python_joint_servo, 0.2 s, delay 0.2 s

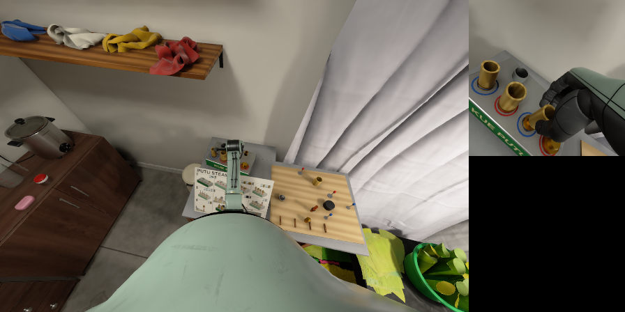R joints 4 20 82 -7 -65 13, 721 -28 946, 1 0 -100, 96 -27 1, 26, tips 20 32 148, 31 76 150, 8 79 150, -13 52 67. Torso joints 793. Base. Camera 104 30 1767, 60 -6 -80, -7 -100 2
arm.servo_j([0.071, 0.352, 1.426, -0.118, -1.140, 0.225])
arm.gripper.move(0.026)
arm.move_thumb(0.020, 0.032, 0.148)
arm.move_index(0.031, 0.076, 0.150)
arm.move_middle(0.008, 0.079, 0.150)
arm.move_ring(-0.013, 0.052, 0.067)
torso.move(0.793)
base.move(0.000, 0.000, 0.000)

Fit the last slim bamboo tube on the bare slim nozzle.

arm.servo_j([0.070, 0.357, 1.396, -0.120, -1.116, 0.230])
arm.gripper.move(0.012)
arm.move_thumb(0.021, 0.049, 0.144)
arm.move_index(0.029, 0.068, 0.147)
arm.move_middle(0.008, 0.069, 0.147)
